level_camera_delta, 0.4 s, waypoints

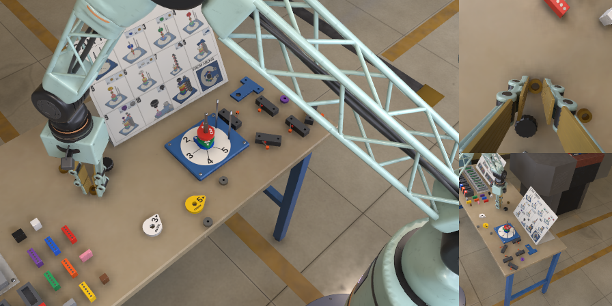R -301 1035 648, 0 100 0, -98 0 19, 25. Camera 1860, 4 80 59, 100 -5 0

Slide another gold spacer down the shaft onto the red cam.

R501489501500500500489
